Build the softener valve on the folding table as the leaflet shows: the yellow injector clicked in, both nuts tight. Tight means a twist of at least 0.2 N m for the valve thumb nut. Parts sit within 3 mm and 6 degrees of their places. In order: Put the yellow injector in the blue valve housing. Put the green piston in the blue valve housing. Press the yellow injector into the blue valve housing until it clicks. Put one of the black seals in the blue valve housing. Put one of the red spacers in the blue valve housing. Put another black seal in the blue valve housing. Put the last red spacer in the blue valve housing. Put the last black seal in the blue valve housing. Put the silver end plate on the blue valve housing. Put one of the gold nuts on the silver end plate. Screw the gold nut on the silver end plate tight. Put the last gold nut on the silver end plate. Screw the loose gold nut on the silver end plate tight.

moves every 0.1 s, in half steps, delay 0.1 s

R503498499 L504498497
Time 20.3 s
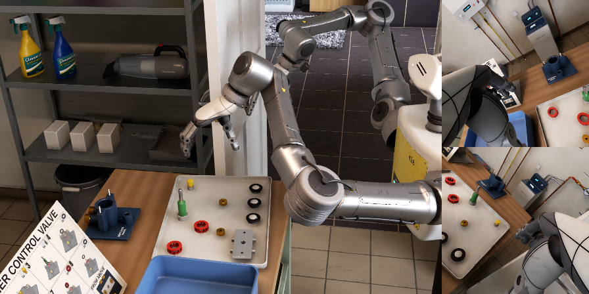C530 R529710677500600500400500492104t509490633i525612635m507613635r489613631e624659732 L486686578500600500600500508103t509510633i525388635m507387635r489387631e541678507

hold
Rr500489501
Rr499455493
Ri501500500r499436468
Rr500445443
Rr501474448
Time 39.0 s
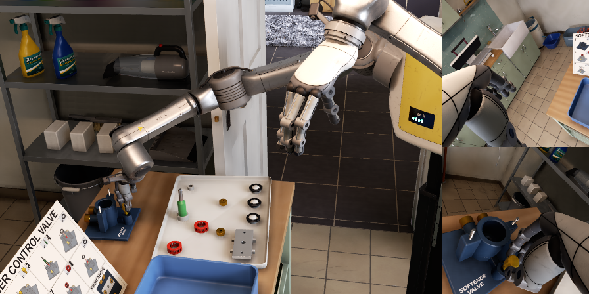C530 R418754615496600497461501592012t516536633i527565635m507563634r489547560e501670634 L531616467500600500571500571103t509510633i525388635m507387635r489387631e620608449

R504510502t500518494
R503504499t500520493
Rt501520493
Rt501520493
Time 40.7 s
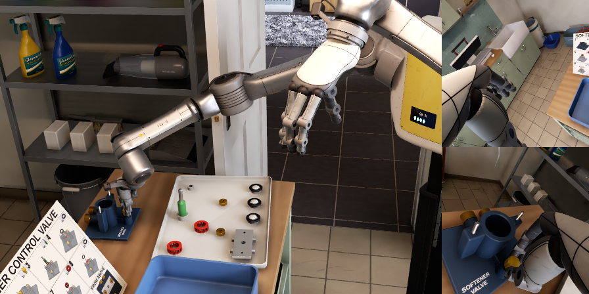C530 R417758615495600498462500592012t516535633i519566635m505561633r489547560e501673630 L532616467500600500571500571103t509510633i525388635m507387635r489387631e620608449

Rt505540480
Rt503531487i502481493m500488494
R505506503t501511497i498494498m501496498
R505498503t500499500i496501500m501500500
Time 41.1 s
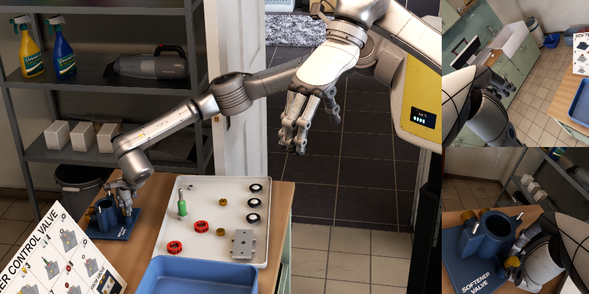C530 R417758615495600498462500592011t516536633i525565635m505560633r489547560e501673630 L532616467500600500571500571103t509510633i525388635m507387635r489387631e620608449

R504496502i496502500m500501500
R504496502t500500499
Ri498501500m500502501
R504494500t500499500i498503500m500504501
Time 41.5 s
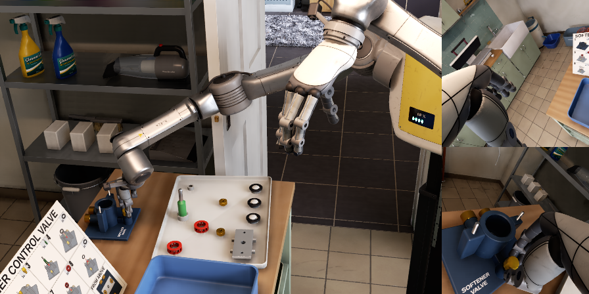C530 R417758615496600497461501592016t516532634i521568635m505561633r489547560e501673631 L531616467500600500571500571103t509510633i525388635m507387635r489387631e620608449

R504488500500494500500t499494500i499508500m501511502r500499503
R504478502500488500500t498490500i501513499m501516501r500497506
R504466502500480500500t499493501i504508500m501512502r500497507
R503454499500474500500i503503500m501506501r500498507
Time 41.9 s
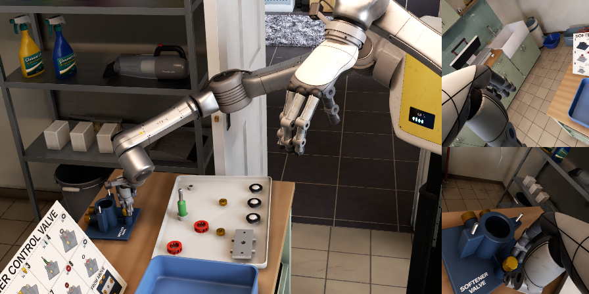C530 R418756615496600497458501591030t515527634i520575635m506571634r489546563e502671634 L531616467500600500571500571103t509510633i525388635m507387635r489387631e620608449

R503442499500468500500i502498500r500499505
R504436500500462500500t500501500i503498500
R504432500500460500500i503498500r500500502
R506432501501460498500
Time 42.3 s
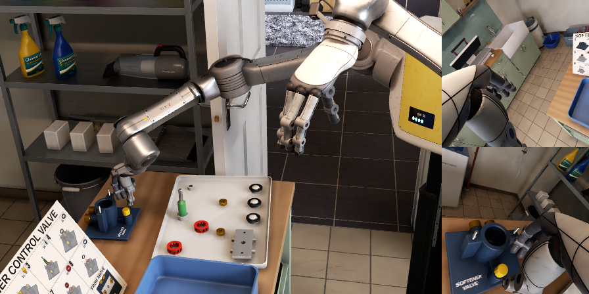C530 R418746615496600497439500579038t514524634i523578635m507577635r489543570e503664644 L531616467500600500571500571103t509510633i525388635m507387635r489387631e620608449

R513432502501460498500e516458550
R525436503501458498500
R538444505500458500500
R548454506500460500500
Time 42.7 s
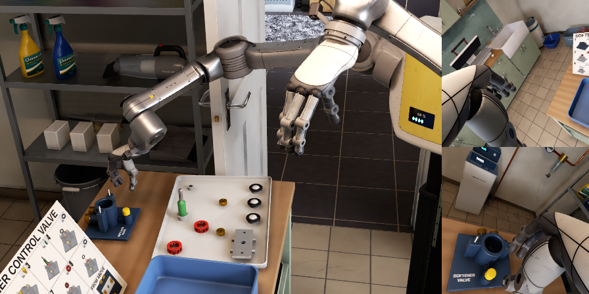C530 R420733615498600498419500558036t514524634i526577635m507577635r489543571e506654656 L531616467500600500571500571103t509510633i525388635m507387635r489387631e620608449

R557468506501460498500
R564478507499460497500
R568488507499460497500
R568494507501460498500
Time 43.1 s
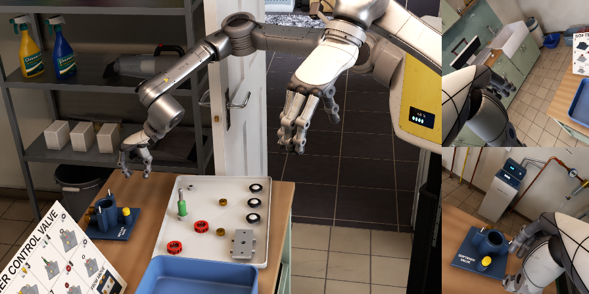C530 R430726616498600498405499533036t514524634i526576635m507577635r489543571e512641667 L531616467500600500571500571103t509510633i525388635m507387635r489387631e620608449

R568498507501460498500
R568500507499460497500
R568504507499460497500
R568508507501460498500
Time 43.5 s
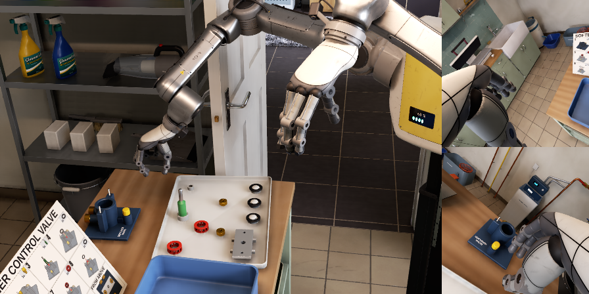C530 R444726618499600499400499504036t514524634i526576635m507577635r489543571e518627673 L531616467500600500571500571103t509510633i525388635m507387635r489387631e620608449

R561518508501460498500
R555526507501464498500
R539532506499470497500
R523530503498476499500
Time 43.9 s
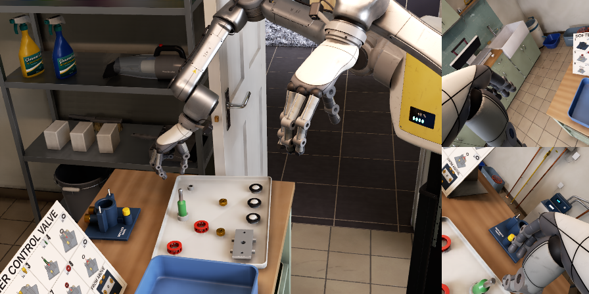C530 R456729619500600500403500477036t514524634i526576635m507577635r489543571e521619674 L532616467500600500571500571103t509510633i525388635m507387635r489387631e620608449

R513524502500484500500
R506514501500490500500
R504504500
hold
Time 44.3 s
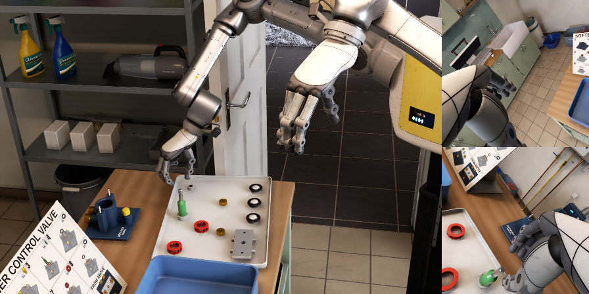C530 R458735620501600500407501464036t514524634i526576635m507577635r489543571e521621675 L531616467500600500571500571103t509510633i525388635m507387635r489387631e620608449

hold
hold
hold
Rt499497501i499506502m500495498
Rt498486502i497517503m499482486
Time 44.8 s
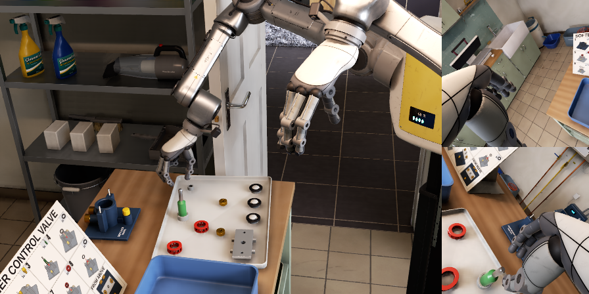C530 R459735619501600500407501464036t514524634i526576635m507577635r489543571e520622675 L531616467500600500571500571103t509510633i525388635m507387635r489387631e620608449

Rt496474501i494526501m499472466
Rt495471498i493528497m500475456
Rt497479497i494519496m501488465
R504498500i496510497m501498479
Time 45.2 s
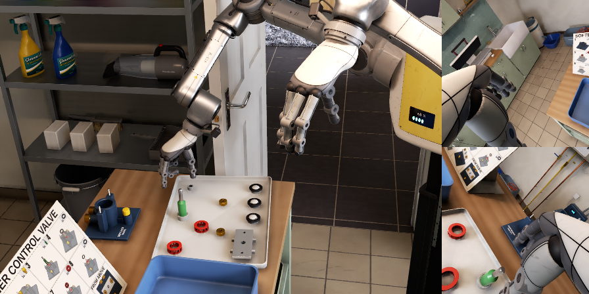C530 R458735619501600500407501464059t510501636i520602637m506549603r489543571e520622675 L531616467500600500571500571103t509510633i525388635m507387635r489387631e620608449

Rm500500491
Rm500500495
Rt500502500i499494501
R504498500t501505500i500490501
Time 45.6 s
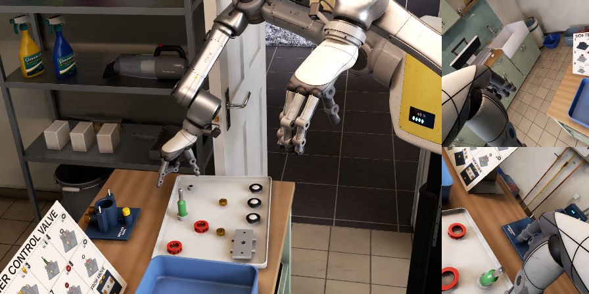C530 R458735619501600500407501464073t509491633i516612634m506547582r489543571e520622675 L531616467500600500571500571103t509510633i525388635m507387635r489387631e620608449

R504500500t501508501i500488501
Rt501510500i500490500
R504502500t502510500i500490500
Rt502510500i500489500
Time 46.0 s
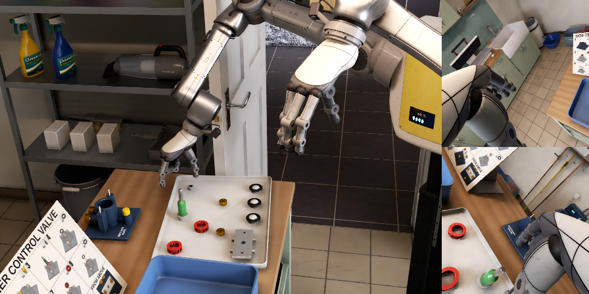C530 R459735619501600500407501464058t510498634i516599635m507547581r489543571e520622675 L531616467500600500571500571103t509510633i525388635m507387635r489387631e620608449

R504502500t502510500i500489500
Rt502511500i500489500
R504502500t502511500i500489500
R503502499t502510500i500489500
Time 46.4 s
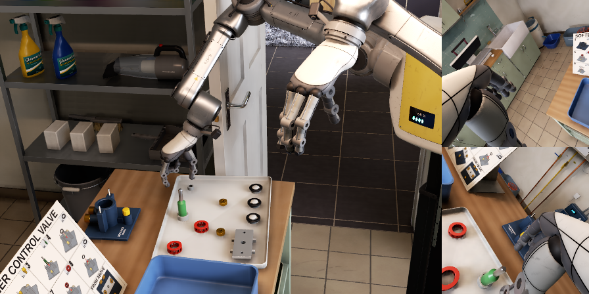C530 R459736619501600500407501464039t512511634i516586635m507547581r489543571e520623675 L531616467500600500571500571103t509510633i525388635m507387635r489387631e620608449

Rt501509500i500495500
R504500500t501507500i500496500
R504500500t499499500i500496499
R504502500t500512498i502481496m500500498r500500498
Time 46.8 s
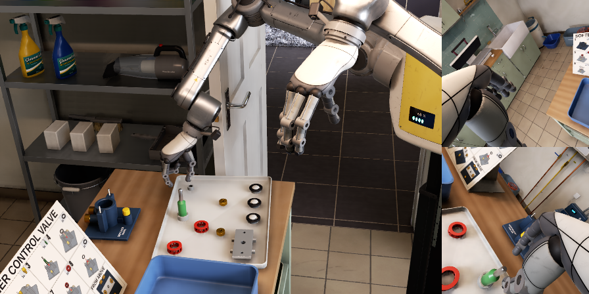C530 R458737619501600500407501464023t514523634i516577635m507547580r489543571e520624675 L531616467500600500571500571103t509510633i525388635m507387635r489387631e620608449

R504504502t500500501i500499500m500501500r500500501
R504520500501500503500t500503500r500500501
R503534499r500500501
R503540499
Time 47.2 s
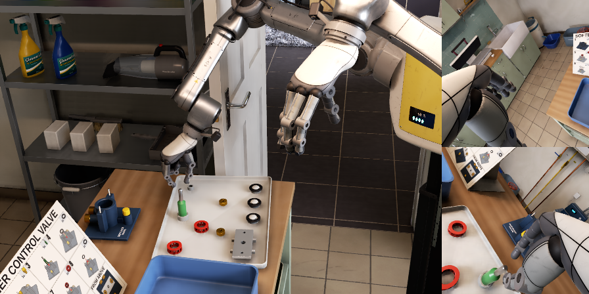C530 R458739620500600500407501464017t515526634i517571635m507547580r489543571e520626675 L531616467500600500571500571103t509510633i525388635m507387635r489387631e620608449

R504534502
R504522500
R504512500
hold
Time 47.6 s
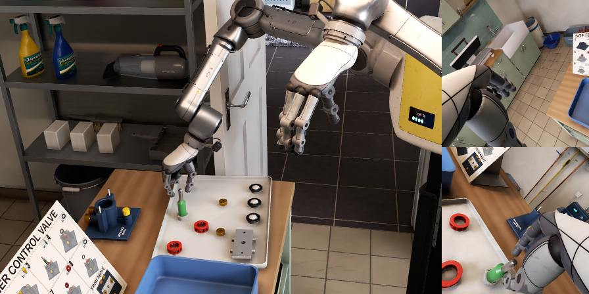C530 R458747619500600500407500464018t515526634i517574635m507548580r489543571e519633676 L531616467500600500571500571103t509510633i525388635m507387635r489387631e620608449

hold
R504498500
hold
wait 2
Rt500503500i499497500
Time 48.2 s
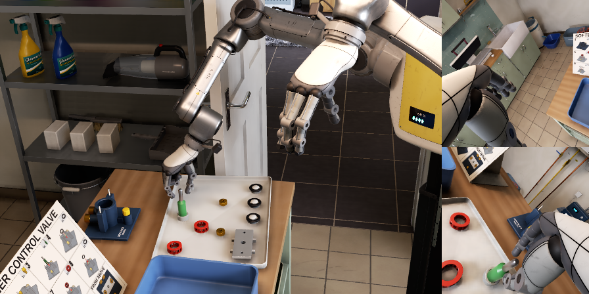C530 R458747619500600500407500464018t515526634i517574635m507548580r489543571e519634676 L531616467500600500571500571103t509510633i525388635m507387635r489387631e620608449

R504498500t501504500i500496500
Ri500495500
Rt500503500i500495500
Rt500503500i500495500
Ri500495500
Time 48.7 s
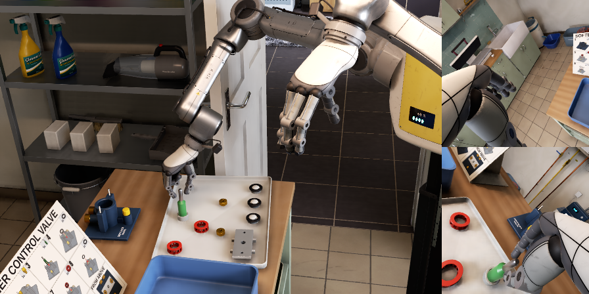C530 R458747619500600500407500464011t515531634i516569636m507548580r489543571e519634676 L531616467500600500571500571103t509510633i525388635m507387635r489387631e620608449

Rt500503500i500495500
Rt501503500i501495500
Ri501495500
Rt501503500i501495500
